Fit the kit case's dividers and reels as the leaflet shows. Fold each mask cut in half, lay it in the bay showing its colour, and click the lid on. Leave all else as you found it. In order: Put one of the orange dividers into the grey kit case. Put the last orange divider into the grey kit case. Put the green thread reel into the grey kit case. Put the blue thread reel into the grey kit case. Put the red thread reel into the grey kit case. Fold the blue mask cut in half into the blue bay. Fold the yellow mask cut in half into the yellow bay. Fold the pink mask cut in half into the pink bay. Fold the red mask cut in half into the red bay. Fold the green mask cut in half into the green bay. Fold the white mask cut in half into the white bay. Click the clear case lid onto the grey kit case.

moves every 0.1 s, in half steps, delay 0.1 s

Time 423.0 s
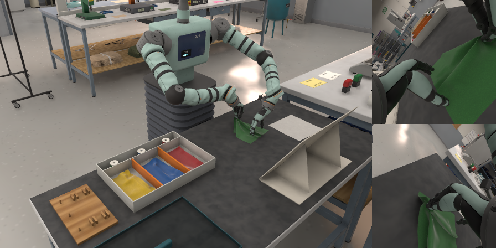C530 R568704615501600500578499563000t512541604i519538604m504545607e488647564 L591708590500600500571500570071t511498605i518413605m504417606e609641673

Li500506501m500513499
Li500505501
Li500506500
hold
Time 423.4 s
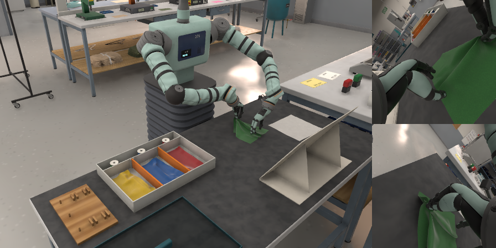C530 R568704615501600500578499563000t512541604i519538604m504545607e488647564 L591708590500600500571500570048t513487604i518421607m504432605e609641673

hold
Li500505499
Li500505499
Li500506499
Li500504499
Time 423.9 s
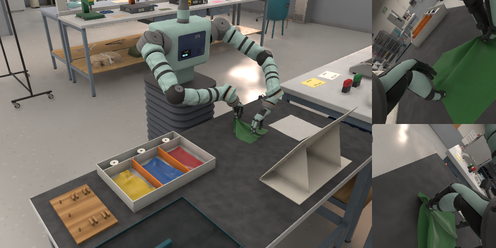C530 R568704615501600500578499563000t512541604i519538604m504545607e488647564 L591708590500600500571500570043t513487604i518430606m504433605e609641673

L498498502
L498502502
L498508500
L496510500
L496510502
